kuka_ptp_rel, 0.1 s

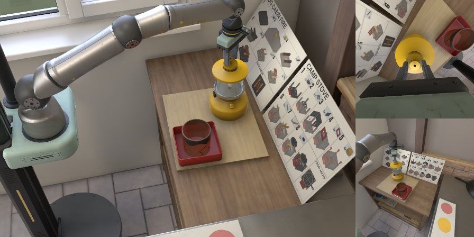R joints 5 56 25 47 -21 81 -115, 728 61 1070, 0 1 -100, -78 -62 0, 36. Torso joints 580. Base. Camera 329 -1199 2209, 10 66 -74, 98 -20 -5

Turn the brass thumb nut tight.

PTP_REL {A1 0.67, A2 -0.09, A3 1.60, A4 0.63, A5 -1.39, A6 -0.21, A7 -9.53}
